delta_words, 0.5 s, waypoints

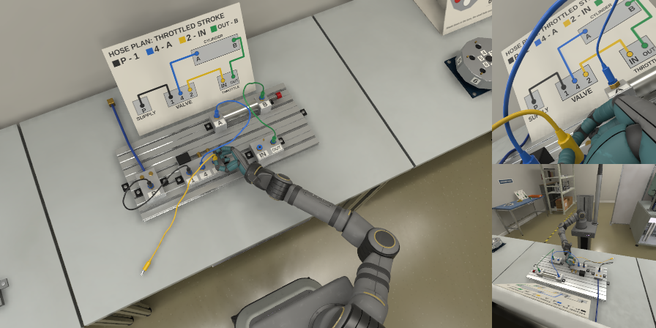R -51 1126 472, -98 20 -8, -8 -1 100, 0, tips 18 30 89, 16 48 92, 5 38 53. Camera 2048, 4 92 38, 100 -4 0

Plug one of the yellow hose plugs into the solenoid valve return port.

R right 1 down 14 near 2 tipaway 0 close 1t501521485i506476480m500500500
